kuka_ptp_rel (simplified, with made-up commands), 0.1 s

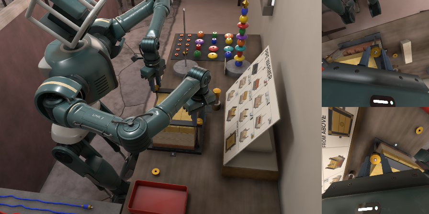R joints 93 24 -86 86 -88 95 -67, 500 -84 159, 0 0 -100, -78 -62 0, 28. L joints 115 36 -105 134 -76 76 65, 293 104 159, 2 0 -100, 48 88 0, 28. Torso joints 366. Base. Camera 572 -861 955, -20 71 -68, 98 19 -9

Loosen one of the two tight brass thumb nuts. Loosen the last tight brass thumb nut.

R: PTP_REL {A1 -0.13, A2 -0.14, A3 0.21, A4 -0.05, A5 -0.15, A6 0.12, A7 -11.61}
R: GRIP(17.8)
L: PTP_REL {A1 0.49, A2 -0.05, A3 -0.55, A4 -0.25, A5 0.61, A6 -0.45, A7 11.13}
L: GRIP(18.0)
